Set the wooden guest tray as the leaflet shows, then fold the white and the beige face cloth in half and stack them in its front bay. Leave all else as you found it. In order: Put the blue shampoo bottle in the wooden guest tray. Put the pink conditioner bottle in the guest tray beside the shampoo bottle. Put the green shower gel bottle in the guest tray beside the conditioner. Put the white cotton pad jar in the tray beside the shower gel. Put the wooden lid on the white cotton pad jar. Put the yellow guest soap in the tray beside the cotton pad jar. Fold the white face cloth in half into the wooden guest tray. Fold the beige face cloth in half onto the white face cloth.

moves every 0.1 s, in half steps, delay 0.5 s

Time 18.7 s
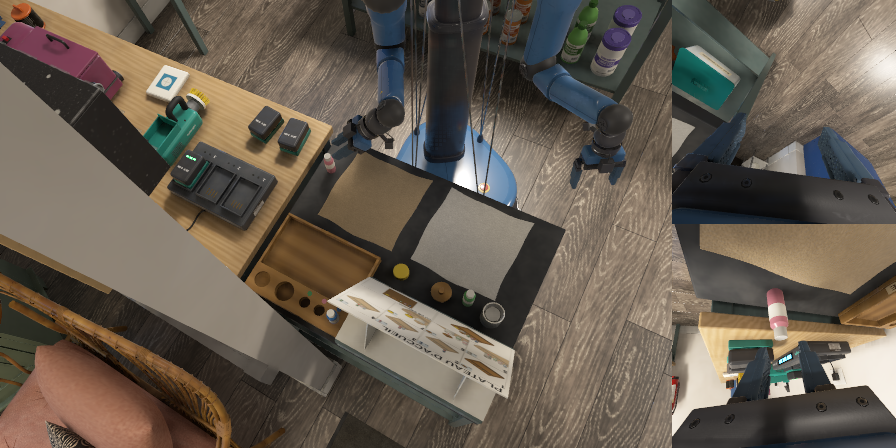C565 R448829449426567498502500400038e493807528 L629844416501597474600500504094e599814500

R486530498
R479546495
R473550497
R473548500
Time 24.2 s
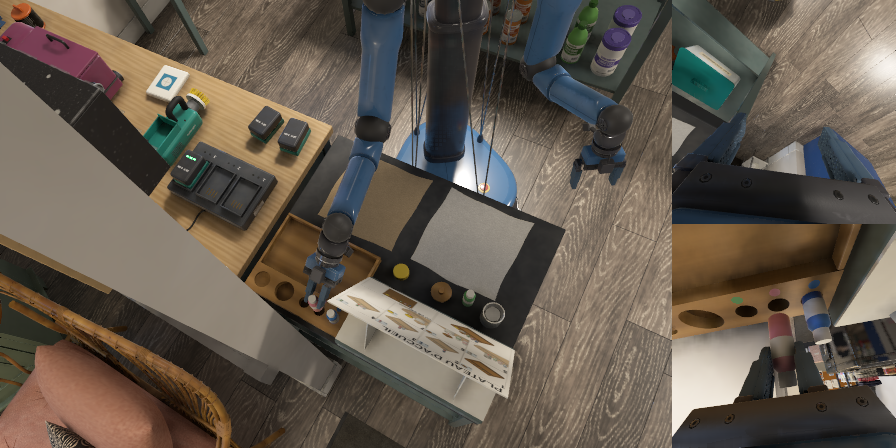C565 R433833332463567435587500451029e478800447 L629844416501597474600500504094e599814500

R500522503
R500520503
R500520500
R500520500
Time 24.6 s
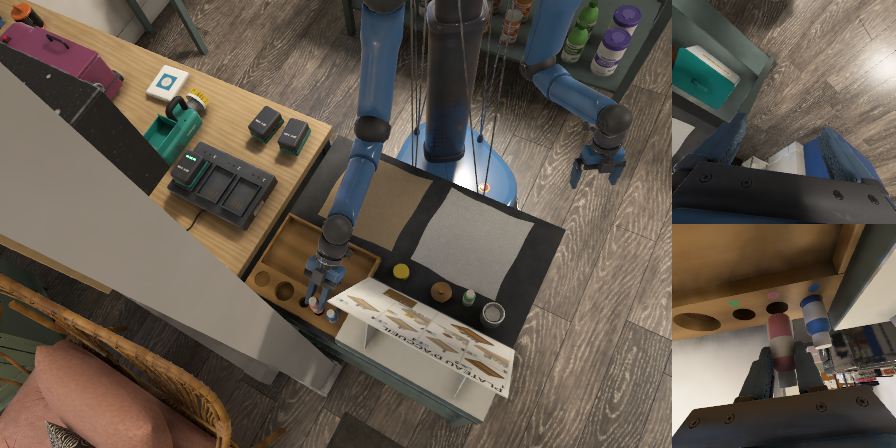C565 R433833332464567435587500451029e478800447 L629844416501597474600500504094e599814500

R500520500
R501518502
R501510502
hold
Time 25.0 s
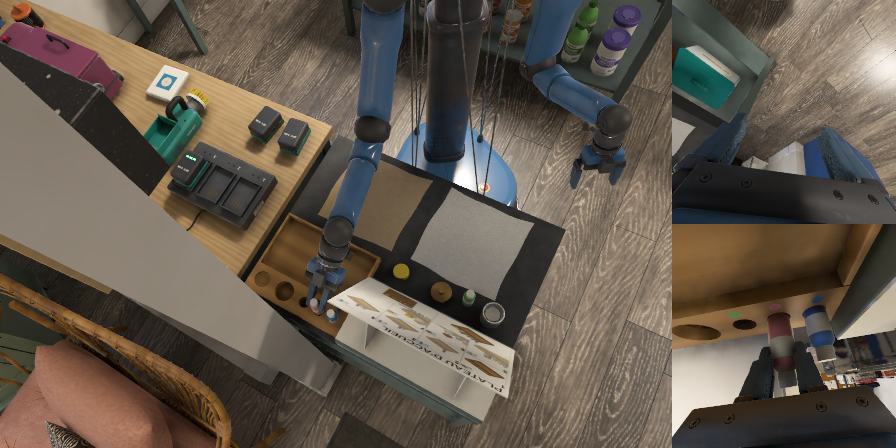C565 R433838333464567435587500451029e478800447 L629844416501597474600500504094e599814500

hold
hold
R500500500500500500510
R500500500500500500509
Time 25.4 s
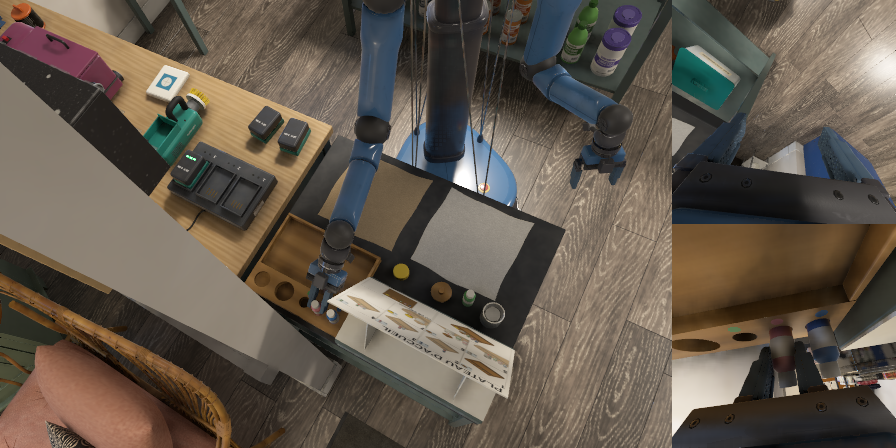C565 R433843333464567435587500451029e478800447 L629844416501597474600500504094e599814500

hold
hold
R501496502
R503476508
R509454516
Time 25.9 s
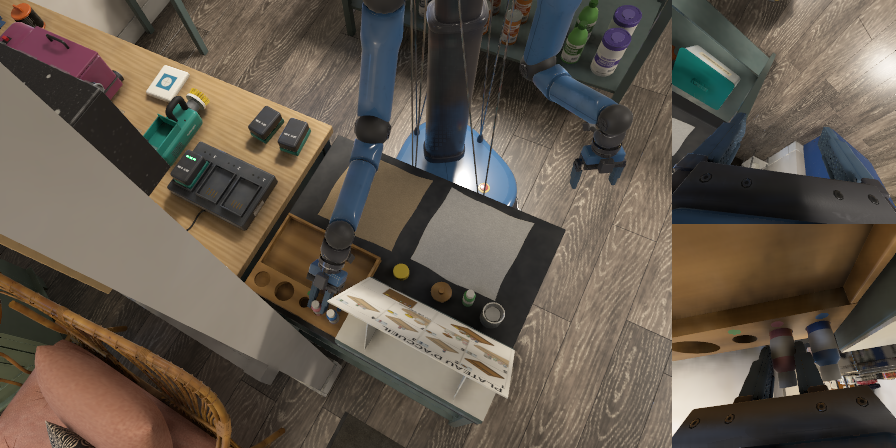C565 R433843333463567435587500451036e478801447 L629844416501597474600500504094e599814500

R515440524
R522436531
R537450545502494499500
R553468558503490500500
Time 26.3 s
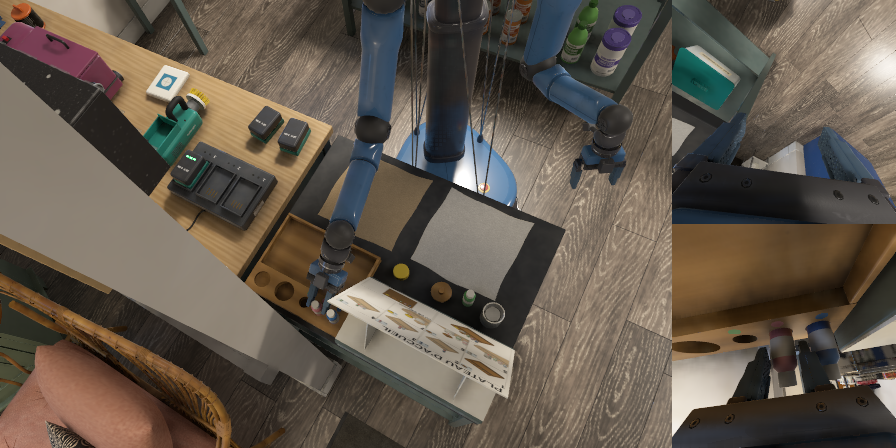C565 R434841333464567435587500451038e479801448 L629844416501597474600500504094e599814500

R565484567503488500500
R573492571502486499500
R582498567503484498500
R588500555504482499500
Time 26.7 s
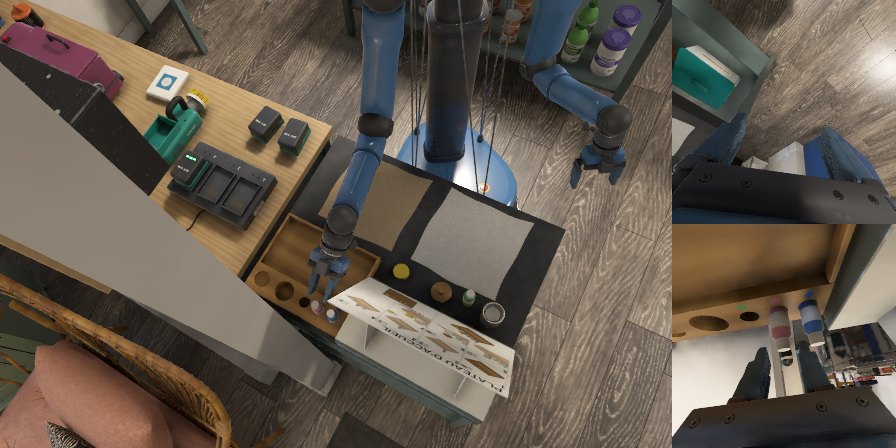C565 R439828340465567435588500453038e481805454 L629844416501597474600500504094e599814500

R597500536504480499500
R606500518504476499500
R609500501504474499500
R609502491504474499500
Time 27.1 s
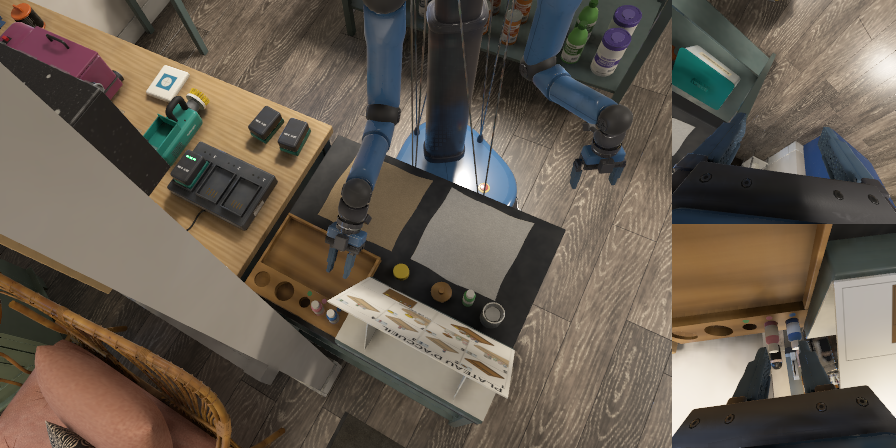C565 R455826355472568433592500462038e487811469 L629844416501597474600500504094e599814500

R608502482503472498500
R607500478503472498500
R605500472502470499500
R606500469502470499500
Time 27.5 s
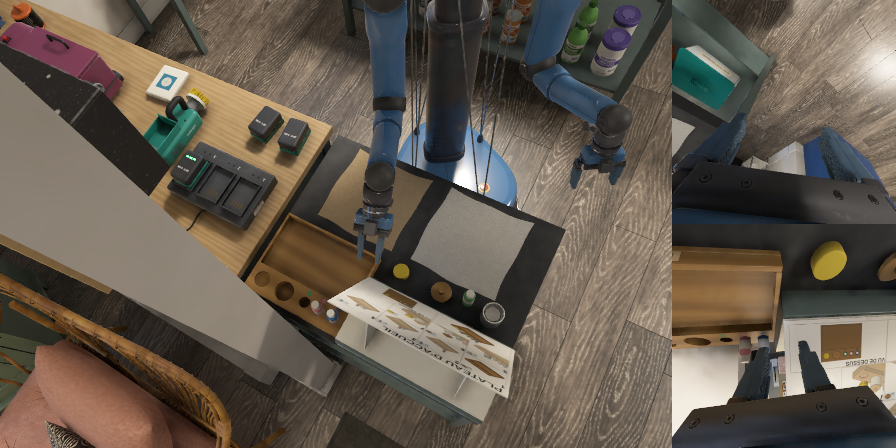C565 R477825360484571431598501478038e491812476 L629844416501597474600500504094e599814500

R603500469503470500500
R602500467504468499500
R602500467503466498500
R596502469502468499500
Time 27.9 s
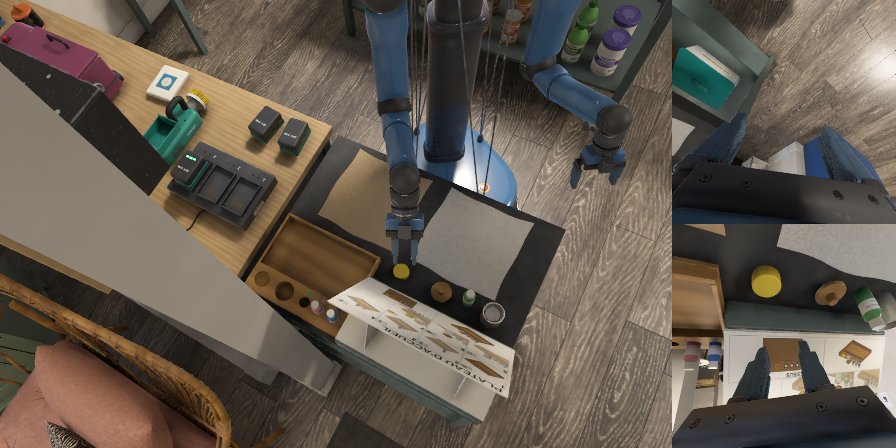C565 R501826356499572431600501500038e494811471 L629844416501597474600500504094e599814500

R568514479502478499500
R538524488502488499500
R517518496500494500500
hold
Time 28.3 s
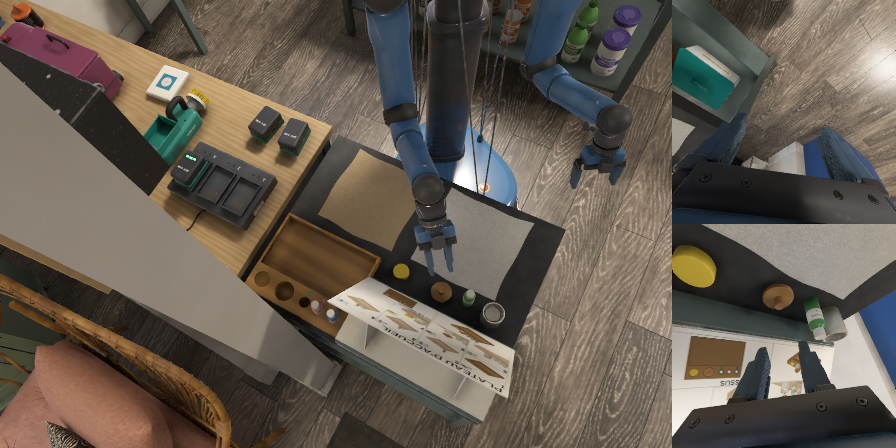C565 R524826348516574434597500524038e499808461 L629844416501597474600500504094e599814500

hold
hold
R501518487500500500514
R504536475
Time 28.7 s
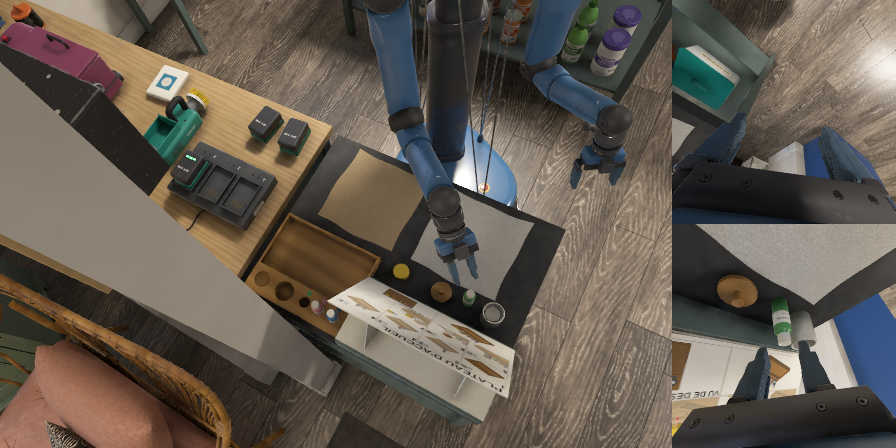C565 R535830345523574437594500535038e502806456 L629844416501597474600500504094e599814500

R506546471
R507550475
R508548480
R507538485
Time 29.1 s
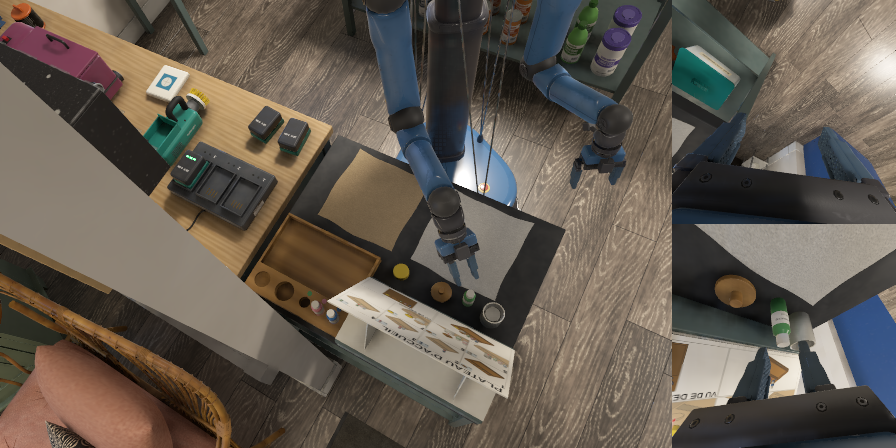C565 R535831344523574437594500535038e502806456 L629844416501597474600500504094e599814500

R503522493
R500506497
hold
hold
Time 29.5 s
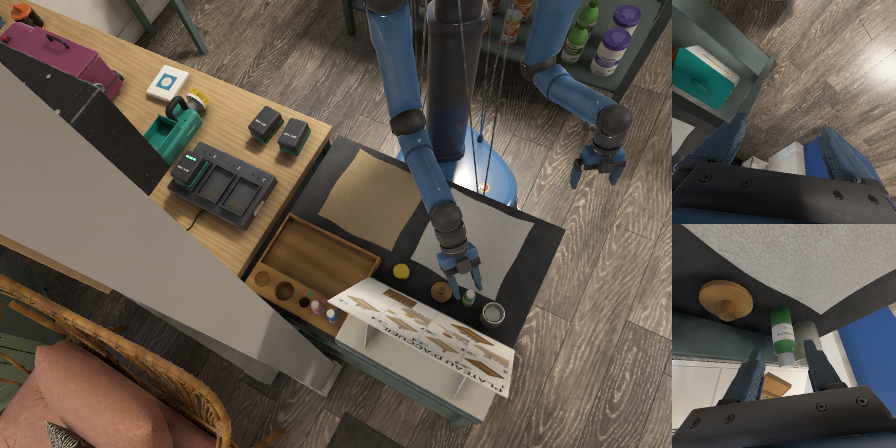C565 R536842338523574437594500535052e503804452 L629844416501597474600500504094e599814500

R500498500500500500473
hold
hold
hold
hold
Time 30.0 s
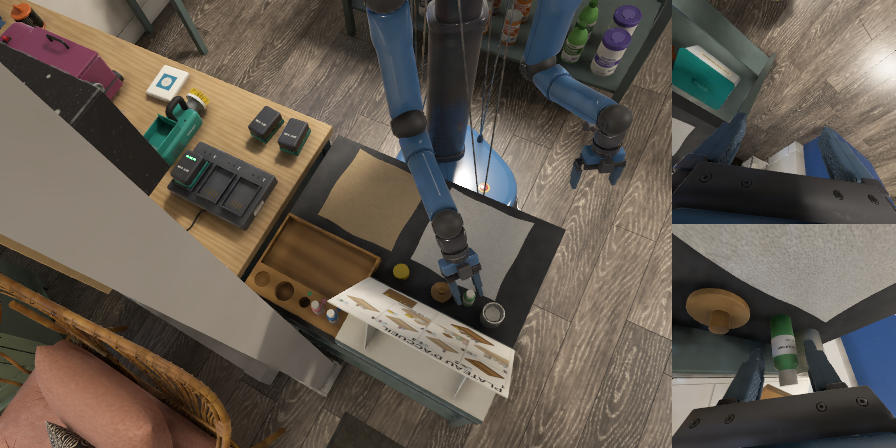C565 R537845337523574437594500535052e503803451 L629844416501597474600500504094e599814500

hold
hold
R501500502500500500493
R501500502500500500504
hold
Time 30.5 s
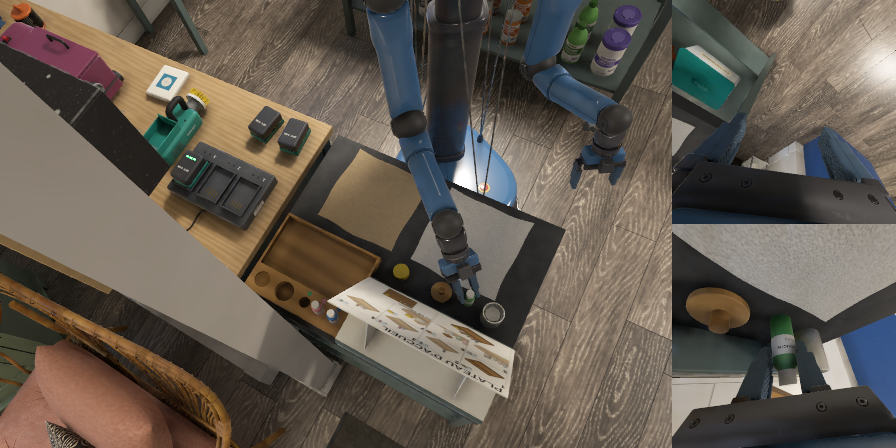C565 R537845337523574437594500535029e503803451 L629844416501597474600500504094e599814500

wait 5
R498474501
R492450506
R465444520
R439452538
R423458547
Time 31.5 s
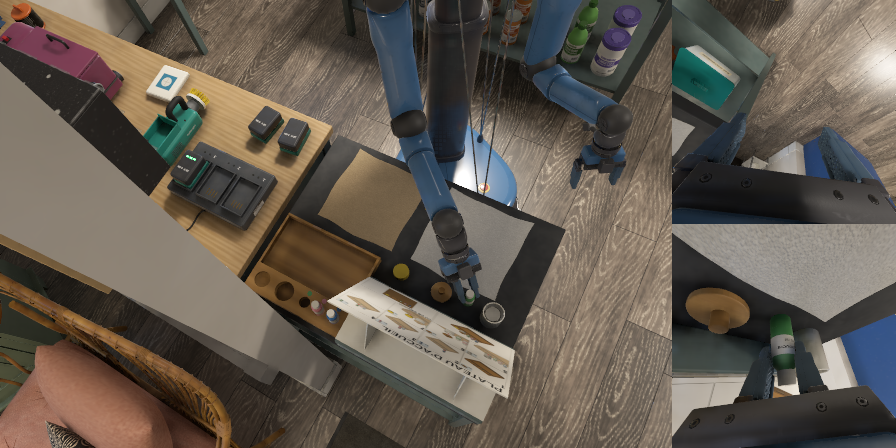C565 R537845337523574437594501535029e503803451 L629844416501597474600500504094e599814500

R416460550
R414466551
R413470550
R410476549
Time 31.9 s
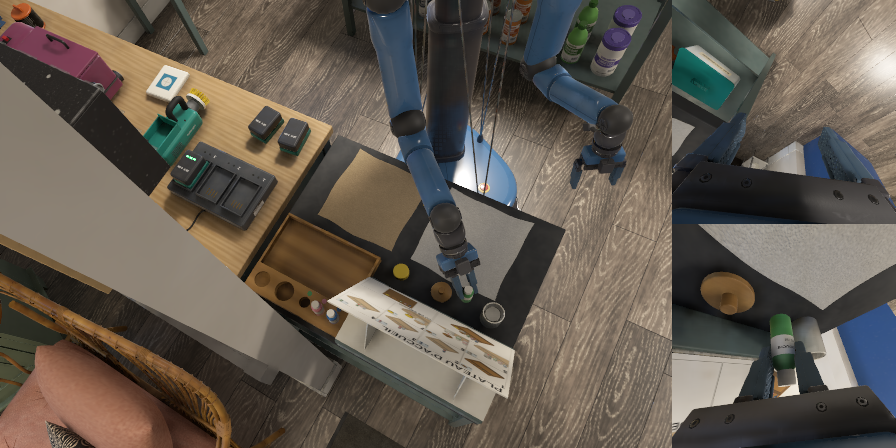C565 R532835340523574437594500535029e500806455 L630844416501597474600500504094e599814500

R407484549
R405490546
R403496540
R400500532
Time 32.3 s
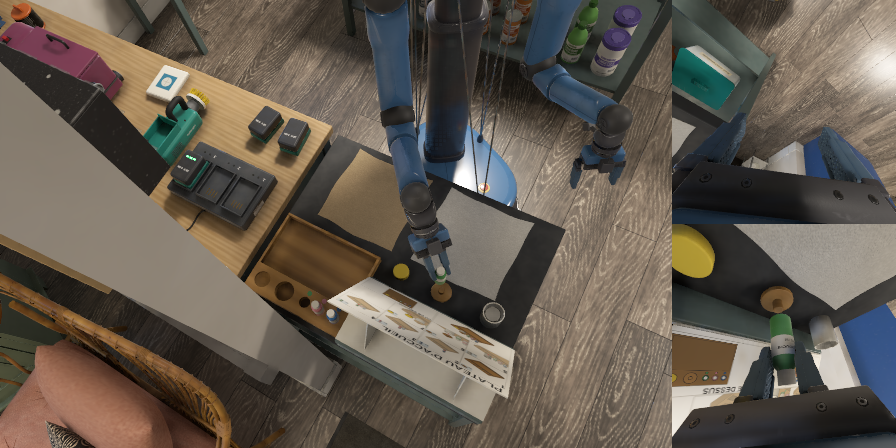C565 R513827351523574437594500535029e494810465 L629844416501597474600500504094e599814500

R396502520
R396506505
R397506490
R398508477
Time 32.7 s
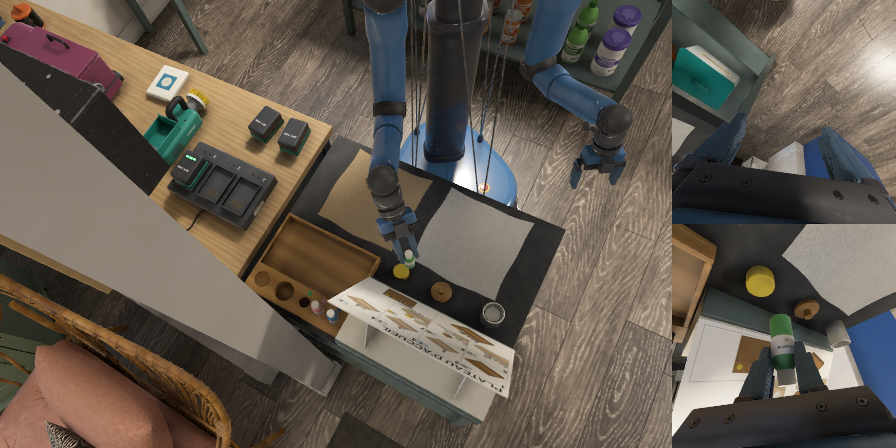C565 R493824362524574437594500535029e489812472 L629844416501597474600500504094e599814500

R399510469
R405508460
R408508453
R412508445
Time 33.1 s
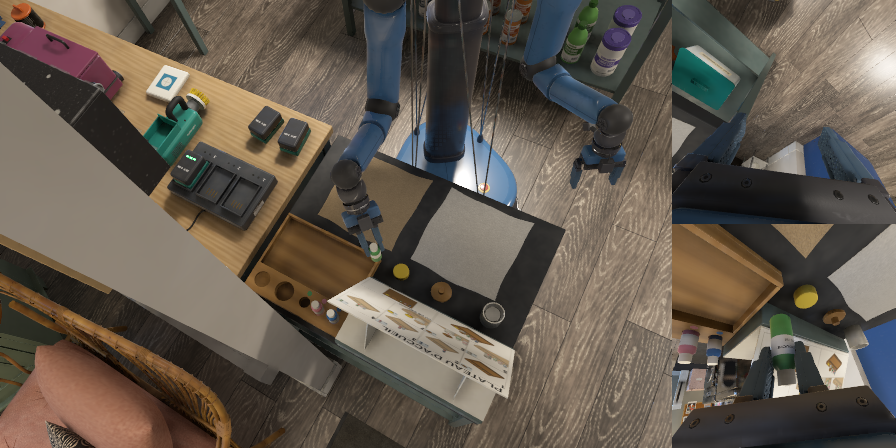C565 R470824365524574437594500535029e482810469 L629844416501597474600500504094e599814500

R415508440
R419508438500502500500
R424510441
R443520457
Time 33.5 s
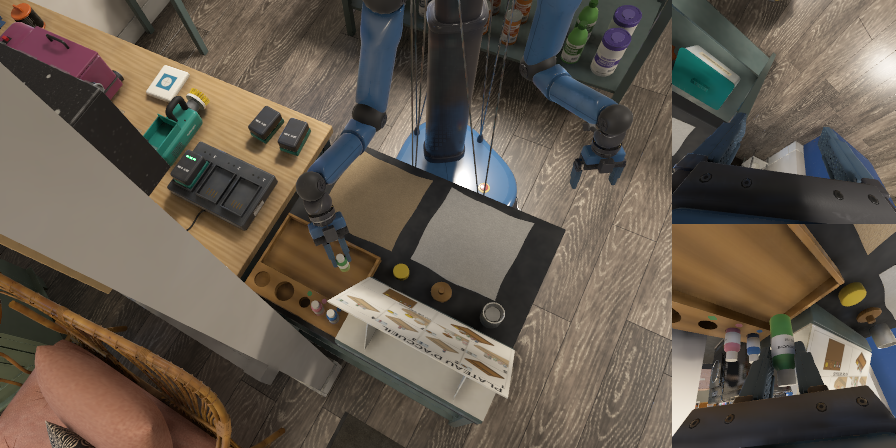C565 R448827357524574438593500536029e471805458 L629844416501597474600500504094e599814500

R465528476
R486518488
R498504497
hold
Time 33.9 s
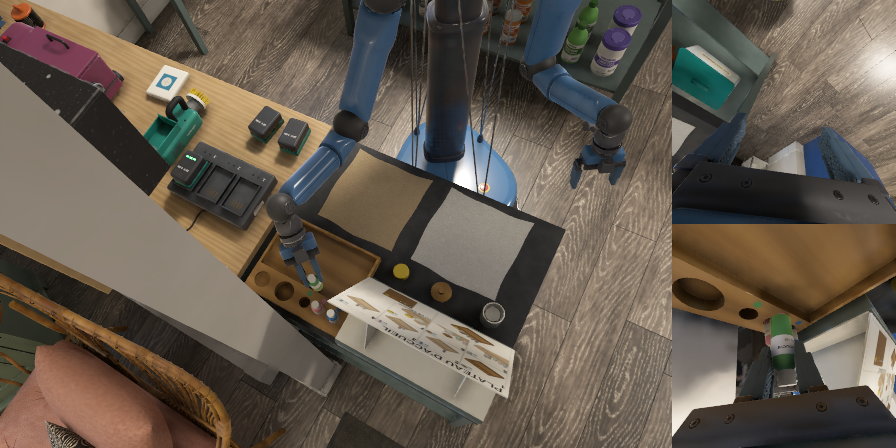C565 R429829344524574438594499535029e459792444 L629844416501597474600500504094e599814500

hold
R502504499
R503510498
R503514498
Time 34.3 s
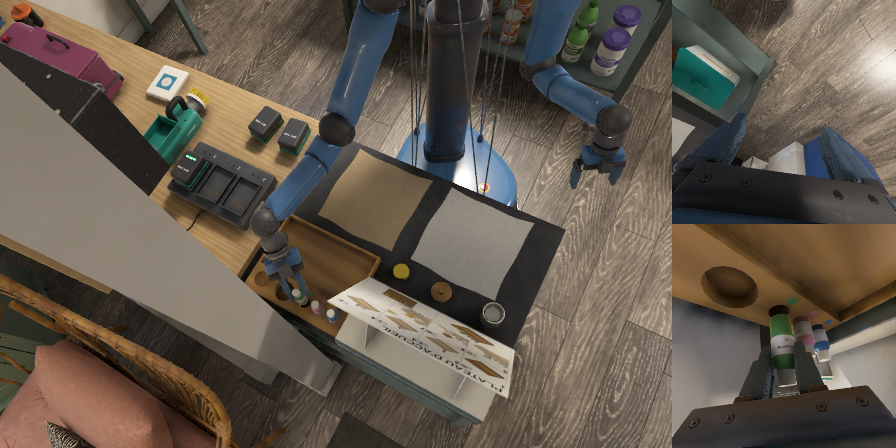C565 R423833339524574438594499535029e455788441 L629844416501597474600500504094e599814500

R502516499
R500516500
R498516501
R498518501
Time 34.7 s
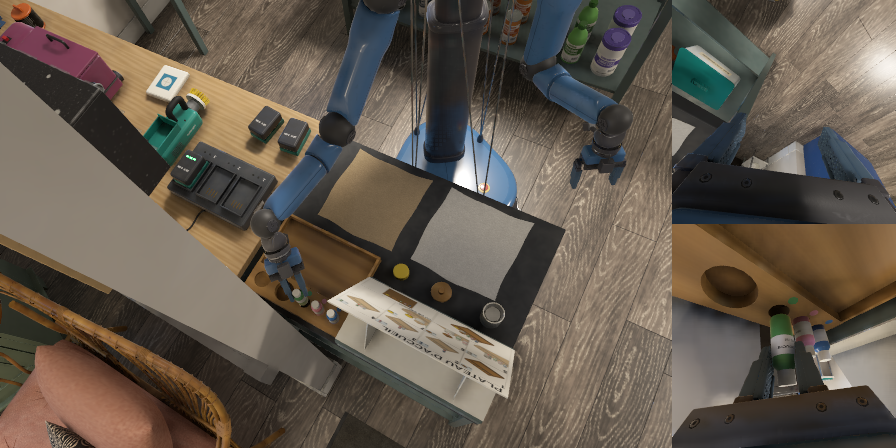C565 R423834339524575438594499535029e455788441 L629844416501597474600500504094e599814500

R500518500
R501516502
R501514502
R501510502
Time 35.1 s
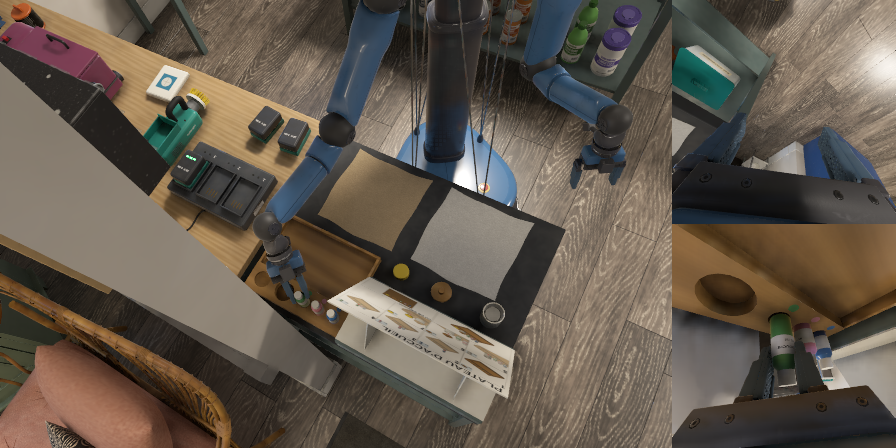C565 R423838338524574438594499535029e455787440 L629844416501597474600500504094e599814500

R500502500
hold
hold
hold
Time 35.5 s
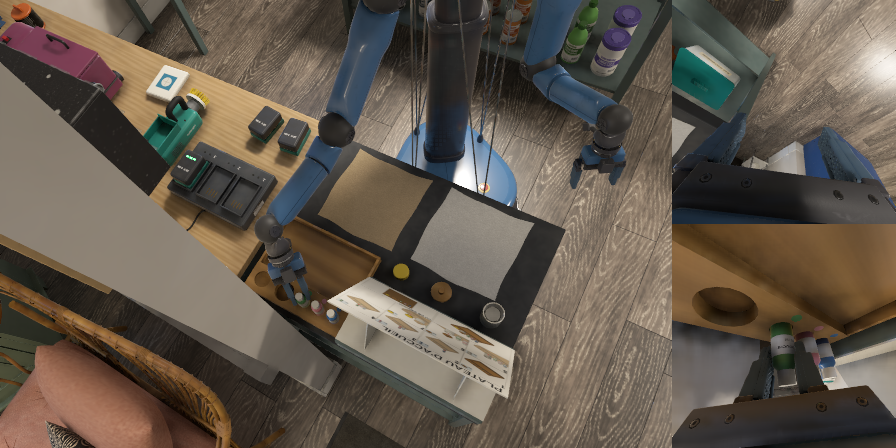C565 R423842338524574438594499535029e455787440 L629844416501597474600500504094e599814500

R500502500500500500540
R500502500500500500540
R500502500500500500540
R500502500500500500540
R500500500500500500540
R500498500500500500528
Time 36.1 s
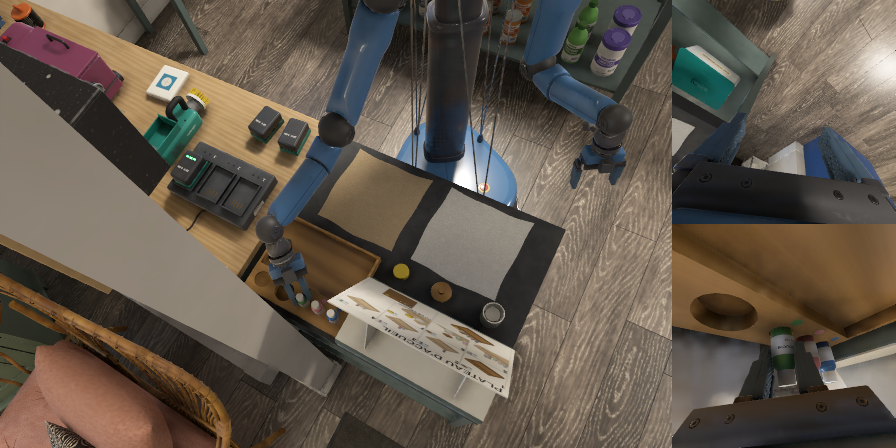C565 R423842339524574437594500535029e455787440 L629844416501597474600500504094e599814500

hold
hold
hold
hold
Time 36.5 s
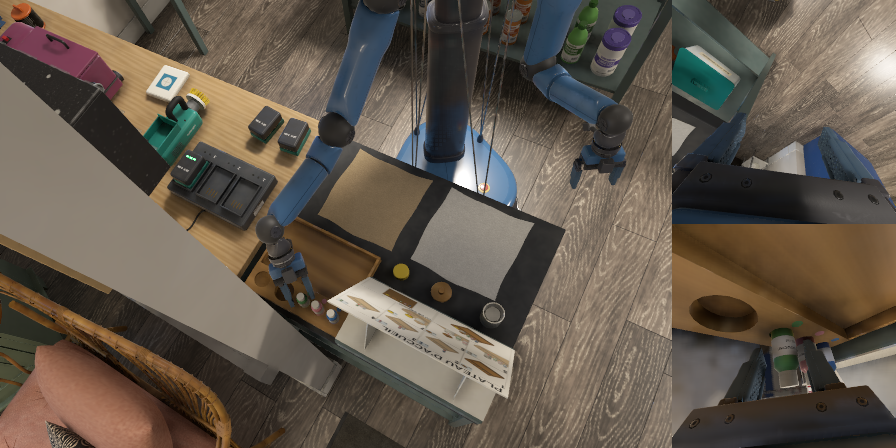C565 R423843338524574437594500535065e455787440 L629844416501597474600500504094e599814500

R498496501
R497476507
R496454512
R499438520
